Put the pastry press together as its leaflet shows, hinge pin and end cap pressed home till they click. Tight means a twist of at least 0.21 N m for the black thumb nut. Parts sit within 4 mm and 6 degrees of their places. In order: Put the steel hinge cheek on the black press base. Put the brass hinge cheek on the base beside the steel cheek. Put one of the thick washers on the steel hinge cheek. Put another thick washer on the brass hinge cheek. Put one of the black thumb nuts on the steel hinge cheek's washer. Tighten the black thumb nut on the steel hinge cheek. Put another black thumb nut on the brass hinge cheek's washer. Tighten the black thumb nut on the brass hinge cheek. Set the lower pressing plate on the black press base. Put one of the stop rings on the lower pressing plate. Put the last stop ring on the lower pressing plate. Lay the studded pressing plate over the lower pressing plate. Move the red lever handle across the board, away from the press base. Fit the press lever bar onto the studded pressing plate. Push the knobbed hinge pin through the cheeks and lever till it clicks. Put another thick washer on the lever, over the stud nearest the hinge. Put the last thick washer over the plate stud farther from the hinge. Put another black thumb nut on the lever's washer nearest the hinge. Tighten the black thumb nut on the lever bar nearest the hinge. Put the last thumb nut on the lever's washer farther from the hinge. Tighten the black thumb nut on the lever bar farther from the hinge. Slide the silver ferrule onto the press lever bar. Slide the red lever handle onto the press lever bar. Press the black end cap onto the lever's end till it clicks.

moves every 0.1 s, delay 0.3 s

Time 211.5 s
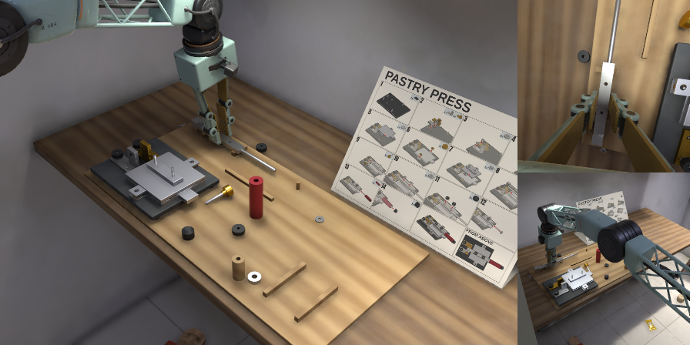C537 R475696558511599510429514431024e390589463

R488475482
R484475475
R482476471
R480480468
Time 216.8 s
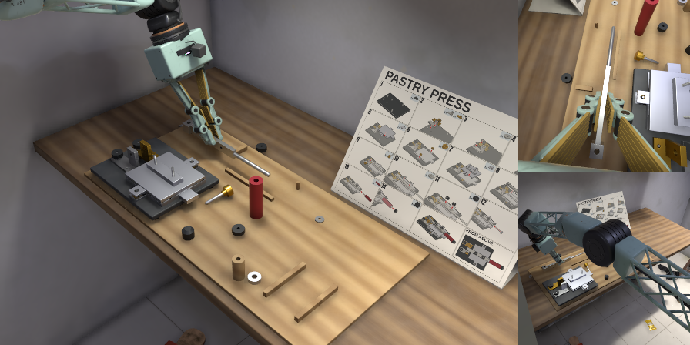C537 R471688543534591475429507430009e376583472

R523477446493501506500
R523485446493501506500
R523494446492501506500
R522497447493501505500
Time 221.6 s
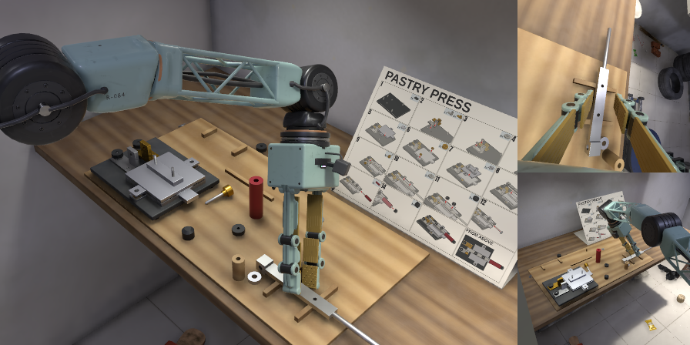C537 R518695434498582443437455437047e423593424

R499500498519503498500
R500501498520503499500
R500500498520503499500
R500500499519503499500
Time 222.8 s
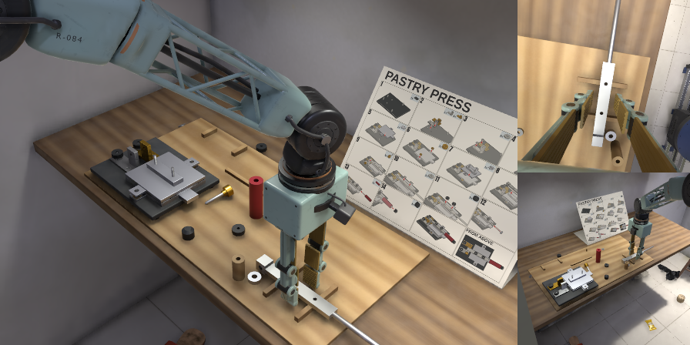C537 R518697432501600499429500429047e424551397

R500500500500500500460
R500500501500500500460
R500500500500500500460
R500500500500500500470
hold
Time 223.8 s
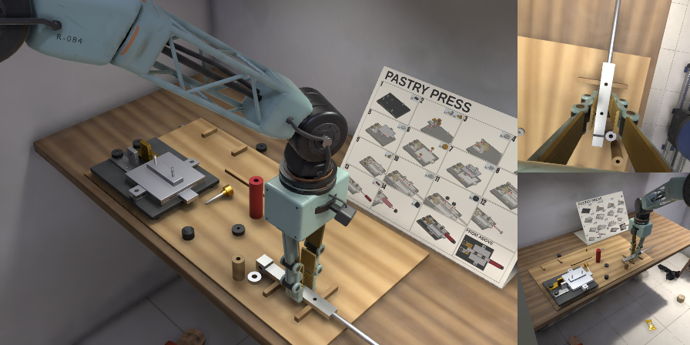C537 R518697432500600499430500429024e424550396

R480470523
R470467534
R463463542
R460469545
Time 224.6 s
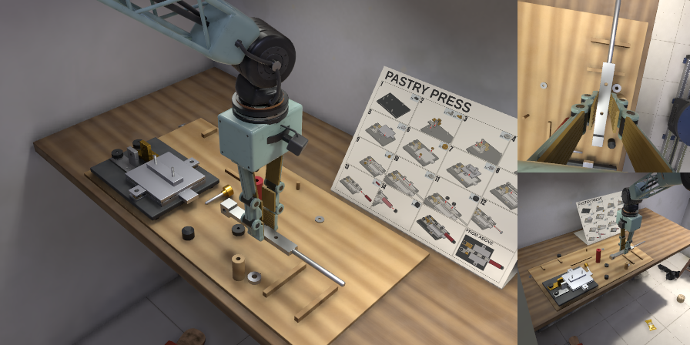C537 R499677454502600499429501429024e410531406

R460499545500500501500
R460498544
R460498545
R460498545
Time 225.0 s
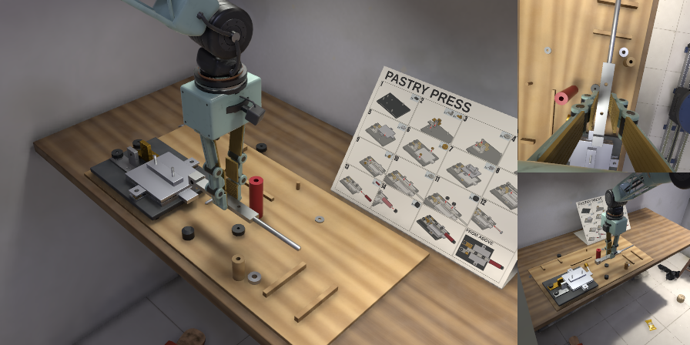C537 R481675473501600499429500429024e400527417

R460498544
R460499544
R462499543
R468499536
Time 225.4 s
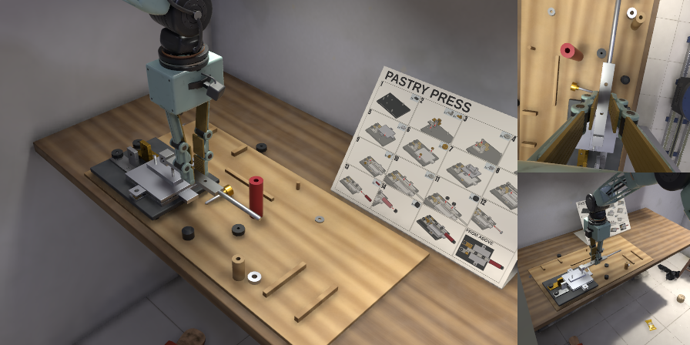C537 R464675493501600499429500429024e390525429

R475500527501501501500
R486506515501501501500
R494511507
R499509502
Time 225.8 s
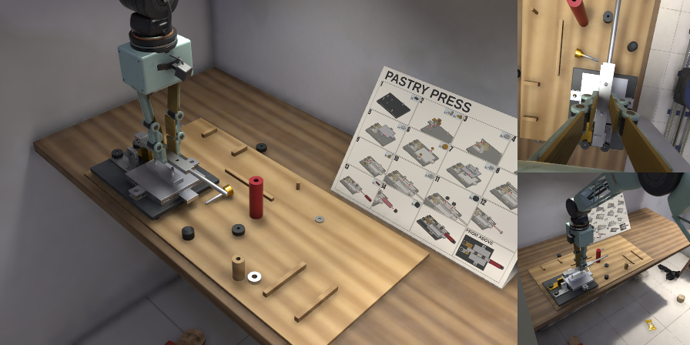C537 R448675510501600498429500430024e380525439

hold
hold
hold
R501499499
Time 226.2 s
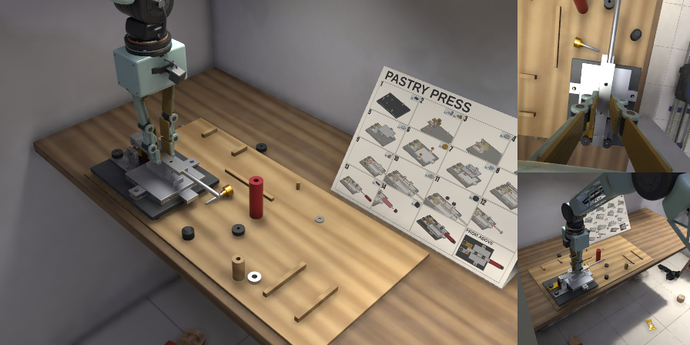C537 R446679513500600499429499430024e379528443

R501500498
R501501499
hold
R500501500
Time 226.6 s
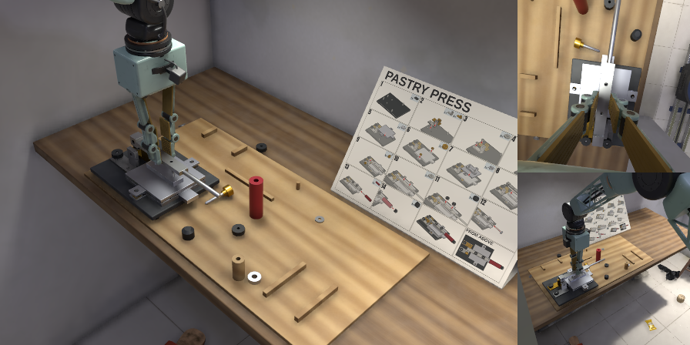C537 R446679513500600499429500430024e379528442

R500502500
R500504500
R500505499
R500506500
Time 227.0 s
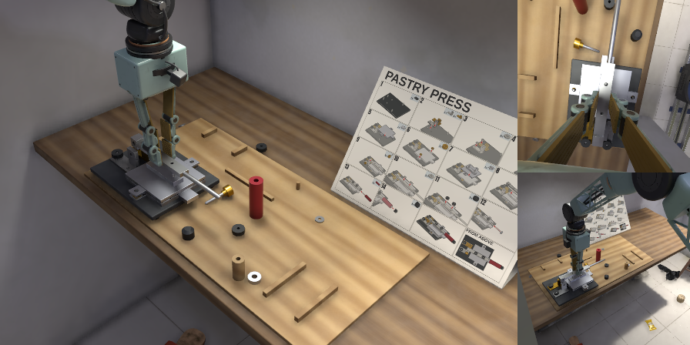C537 R446680513500600499429500430024e379528442

R500508500
R500508500
R500506500
R500503500
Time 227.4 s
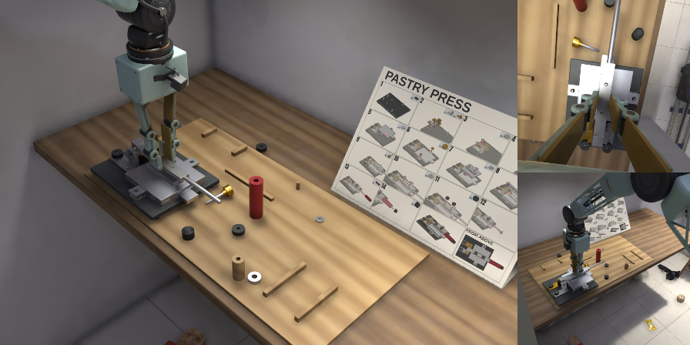C537 R446683513500600499429499430024e380530443

R500502500
hold
hold
hold
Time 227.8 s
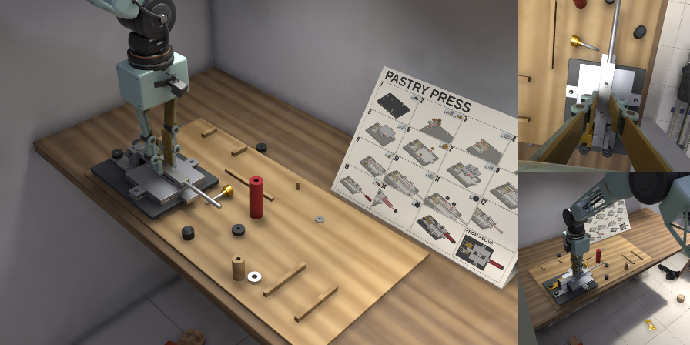C537 R446686513500600499429500430024e381532444

R500500499500500500510
R500500499500500500508
hold
hold
hold
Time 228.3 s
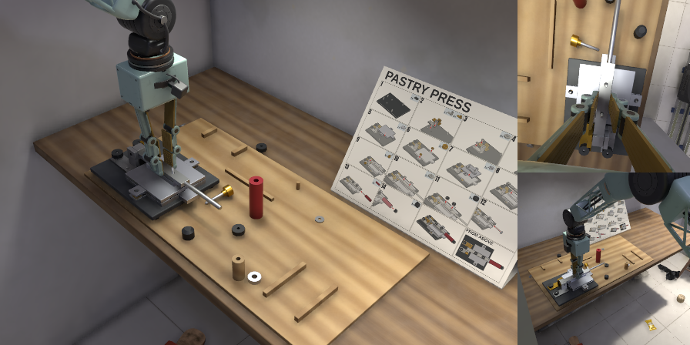C537 R446686513500600499429500430026e381532444

hold
R500490500500499500508
R502480500501497500500
R509472498502490500500
R517473496502482499500
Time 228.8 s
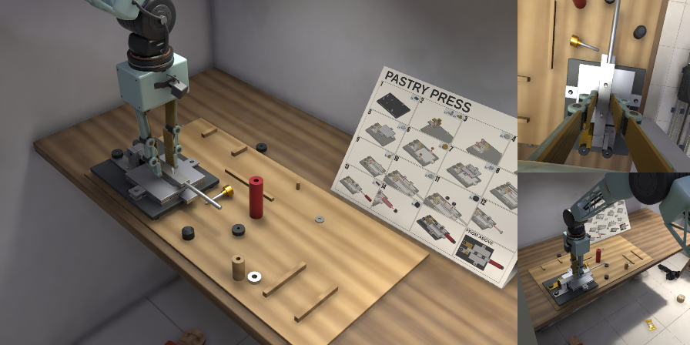C537 R446686513500600499429500430032e381532444

R524482495503475498500
R528491494504470498500
R531500493505467497500
R530503493505468496500
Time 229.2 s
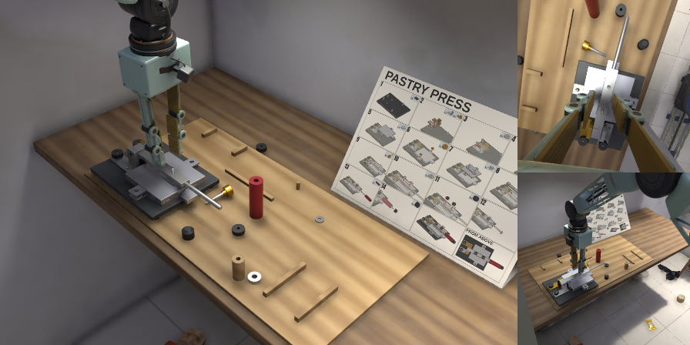C537 R450676512501600502440502420040e380526440

R529504493505469495500
R529509494504469494500
R529515493504469493500
R528519494504469493500
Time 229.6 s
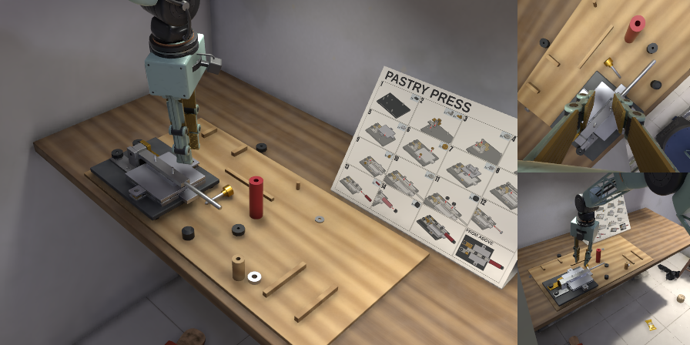C537 R462674509503600509484509402040e387527434

R527523493504471493500
R524526494504474493500
R517523496503482494500
R509515498502492496500
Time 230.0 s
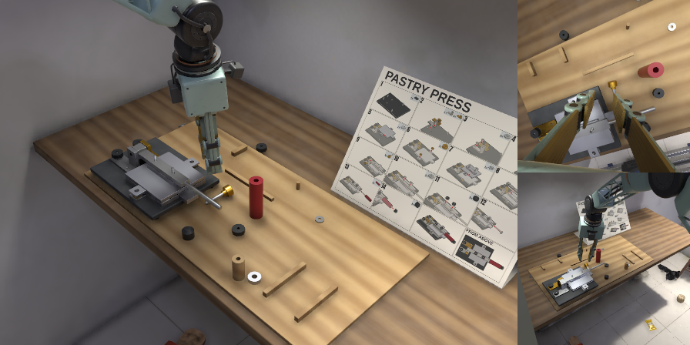C537 R475680506505599516532513406040e394532430

R501507500501498498500
hold
hold
hold
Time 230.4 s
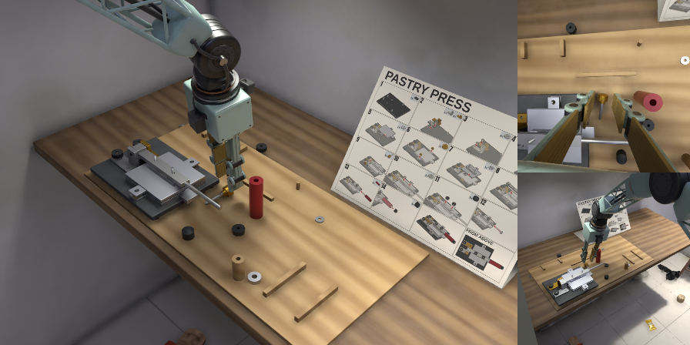C537 R483689504506598521558514419040e400539428

R502502502
R504505504500500501500
R504510504
R502513503
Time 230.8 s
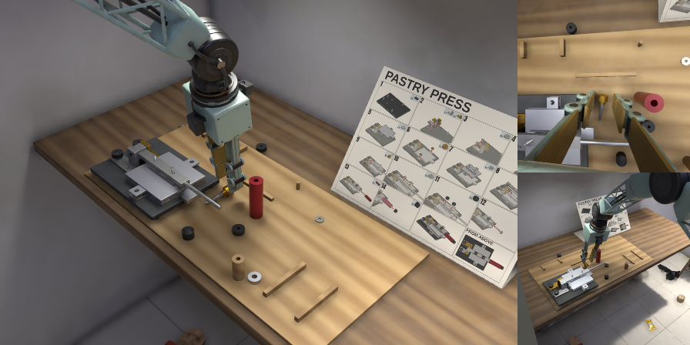C537 R482690504507597521558514419040e400539428

R501514503
R501514504
R501510503
R500506501
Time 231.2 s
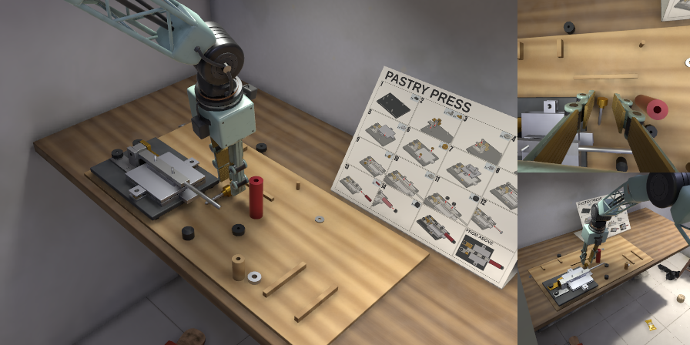C537 R484693506506598521558514419040e402543430

R500503500
hold
hold
R499500500500500500460
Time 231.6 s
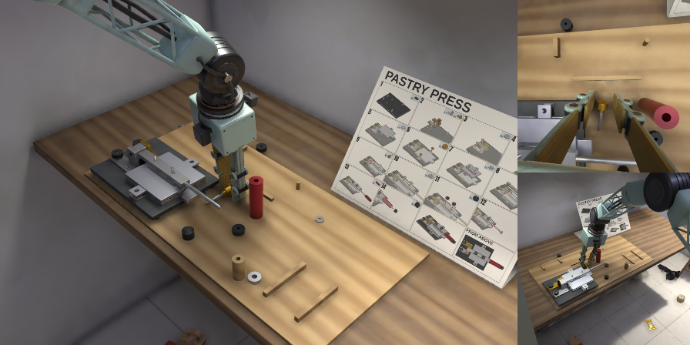C537 R484698507506598521558514419040e403547431

R500500500
hold
R500500500
hold
hold
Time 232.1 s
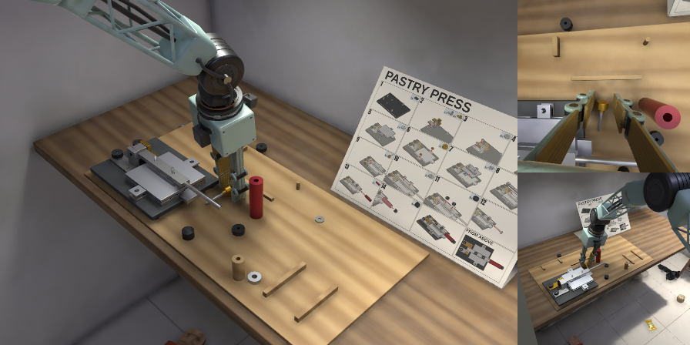C537 R484698507506598521558514419038e403547431

hold
hold
R500491500
R500482500
R500475500
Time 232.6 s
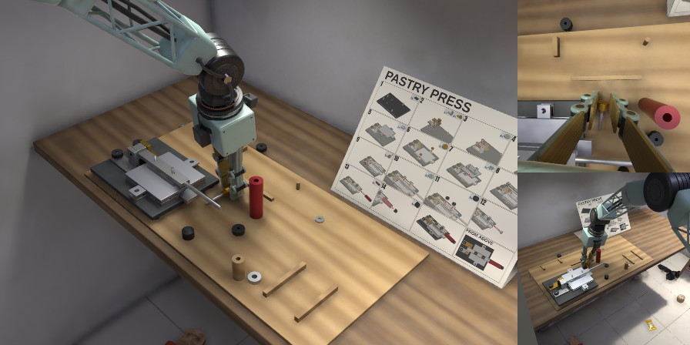C537 R484698507506598521558514419024e403547431

R500474500499499500500
R495469500498494499500
R489465501497486497500
R480468502495475495500
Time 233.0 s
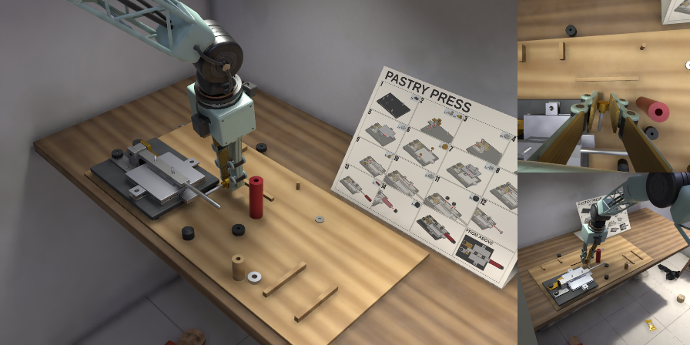C537 R484691507506597521558514420024e401543430

R472478503493465493500
R467489503492458492500
R463495503491454493500
R463500503490453494500
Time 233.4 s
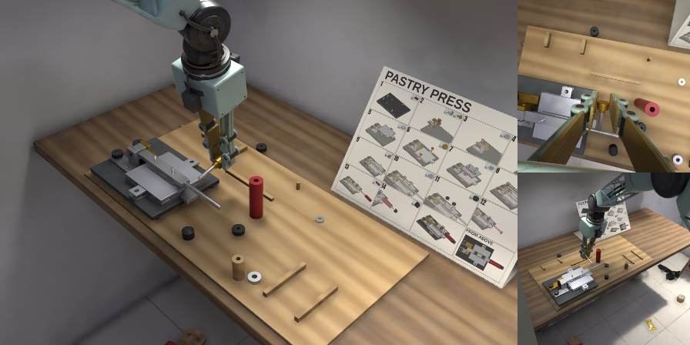C537 R478677507507598519579506439024e395532429

R463500503490453494500
R462500503490453495500
R462500503490453496500
R463499503489453497500
